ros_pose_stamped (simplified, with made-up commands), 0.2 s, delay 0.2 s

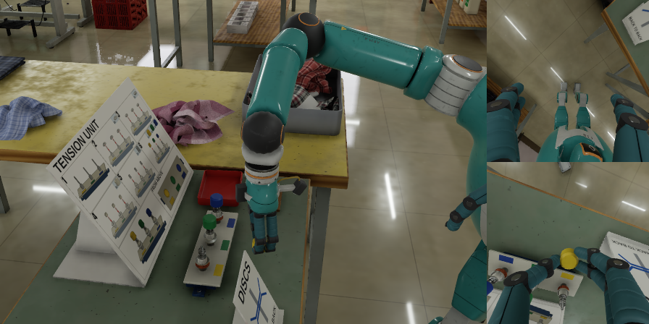R 528 -322 95, 0 0 -100, 44 90 0, 19, tips 0 -18 145, 12 17 146, -12 18 146. L 435 63 284, 0 0 -100, 0 -100 0, 126, tips 0 75 145, 12 -74 147, -12 -74 147. Camera 1033 243 734, -54 -66 -52, -77 63 0
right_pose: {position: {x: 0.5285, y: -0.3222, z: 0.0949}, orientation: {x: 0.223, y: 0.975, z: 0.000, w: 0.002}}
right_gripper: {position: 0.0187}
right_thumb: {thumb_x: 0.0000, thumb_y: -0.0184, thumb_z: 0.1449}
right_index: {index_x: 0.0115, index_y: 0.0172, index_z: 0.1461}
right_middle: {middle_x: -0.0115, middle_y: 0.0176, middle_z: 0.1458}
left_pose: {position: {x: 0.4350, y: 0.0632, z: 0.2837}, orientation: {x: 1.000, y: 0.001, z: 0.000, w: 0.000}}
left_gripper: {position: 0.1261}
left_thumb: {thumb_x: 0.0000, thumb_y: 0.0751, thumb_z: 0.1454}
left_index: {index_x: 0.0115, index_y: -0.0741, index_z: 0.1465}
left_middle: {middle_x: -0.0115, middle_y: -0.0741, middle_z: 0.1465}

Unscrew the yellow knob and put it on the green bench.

right_pose: {position: {x: 0.5256, y: -0.3208, z: 0.0436}, orientation: {x: 0.519, y: 0.855, z: 0.002, w: 0.001}}
right_gripper: {position: 0.0041}
right_thumb: {thumb_x: 0.0000, thumb_y: -0.0043, thumb_z: 0.1396}
right_index: {index_x: 0.0115, index_y: 0.0064, index_z: 0.1420}
right_middle: {middle_x: -0.0115, middle_y: 0.0068, middle_z: 0.1420}
left_pose: {position: {x: 0.4351, y: 0.0631, z: 0.2838}, orientation: {x: 1.000, y: 0.001, z: 0.000, w: 0.000}}
